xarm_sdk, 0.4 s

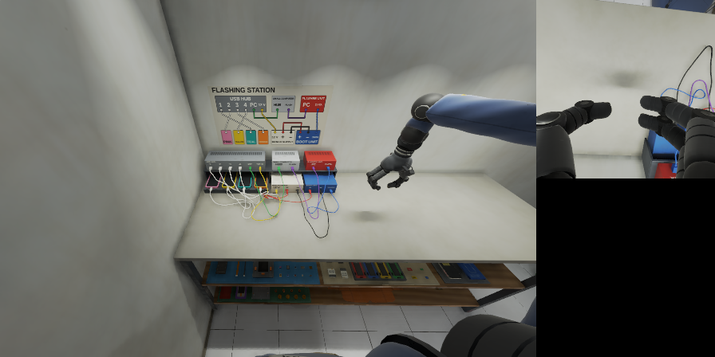R 652 -626 199, 1 3 -100, 14 99 3, 40, tips 0 -32 159, 15 30 160, -15 30 160. Base. Camera 139 -23 758, 76 -11 -65, -15 -99 -1
arm.set_servo_cartesian([652.1, -625.8, 199.3, 178.4, 0.3, 171.9])
arm.set_gripper_position(222)
arm.move_thumb(0.0, -32.0, 158.6)
arm.move_index(15.2, 30.2, 160.2)
arm.move_middle(-15.2, 30.3, 159.9)
base.move(0.0, 0.0, 0.0)

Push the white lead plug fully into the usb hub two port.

arm.set_servo_cartesian([664.8, -580.3, 201.5, 178.5, 0.2, 171.9])
arm.set_gripper_position(224)
arm.move_thumb(0.0, -32.4, 158.3)
arm.move_index(15.2, 30.3, 160.1)
arm.move_middle(-15.2, 30.6, 160.6)
